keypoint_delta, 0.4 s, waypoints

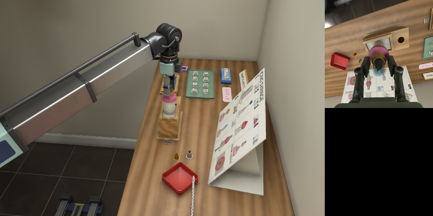R 15 681 992, 0 100 0, 34 0 94, 43. Camera 895, -1 62 79, 100 2 0

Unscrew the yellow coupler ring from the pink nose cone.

R501500501457501547539501451
